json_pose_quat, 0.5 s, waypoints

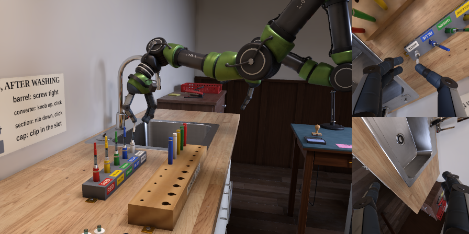R 390 -339 201, 67 -27 -70, 64 -27 72, 126, tips 0 -75 146, 12 74 147, -12 74 147. L 658 99 152, 3 1 -100, 64 77 2, 24, tips 0 18 143, 12 -23 147, -12 -23 146. Base. Camera 260 1032 365, 27 -94 -20, -96 -28 2
{"right": {"position": [0.390, -0.339, 0.201], "rotation": [0.323, 0.765, 0.513, 0.220], "gripper": 0.126, "thumb": [0.000, -0.075, 0.146], "index": [0.012, 0.074, 0.147], "middle": [-0.012, 0.074, 0.147]}, "left": {"position": [0.658, 0.099, 0.152], "rotation": [0.011, 0.339, 0.941, 0.009], "gripper": 0.024, "thumb": [0.000, 0.018, 0.143], "index": [0.012, -0.023, 0.147], "middle": [-0.012, -0.023, 0.146]}, "base": [0.000, 0.000, 0.000]}

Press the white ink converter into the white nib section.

{"right": {"position": [0.392, -0.339, 0.201], "rotation": [0.323, 0.764, 0.513, 0.219]}, "left": {"position": [0.655, 0.100, 0.138], "rotation": [0.001, 0.338, 0.941, 0.000], "gripper": 0.038, "thumb": [0.000, 0.033, 0.148]}}
